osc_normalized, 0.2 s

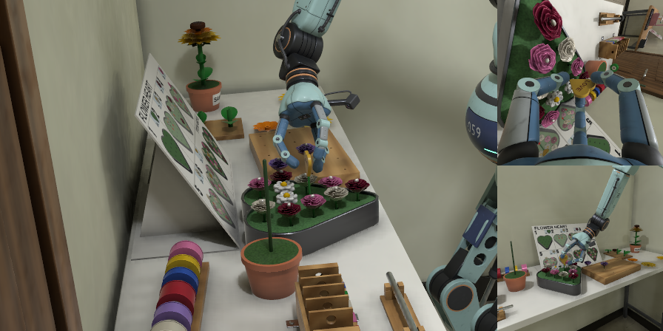R 532 159 910, 25 73 -64, 65 36 67, 38, tips 0 -27 146, 23 14 147, -23 13 147. Base. Camera 1031 1393 1442, -28 -89 -37, -94 33 -8

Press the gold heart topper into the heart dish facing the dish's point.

[-0.048, -0.118, 0.114, 0.000, 0.000, 0.000, 0.49, 0.000, 0.005, 0.007, 0.000, 0.000, 0.000, 0.000, 0.000, 0.000, 0.000, 0.000, 0.000]
